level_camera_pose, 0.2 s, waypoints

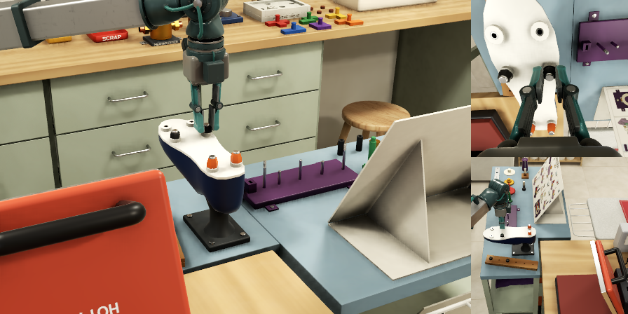R -48 497 1162, 0 100 0, 91 0 41, 15. Base. Camera 667, 0 44 90, 100 -1 0
R488624540500600500591500541015 B500500500

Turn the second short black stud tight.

R488624540500600500599500488000
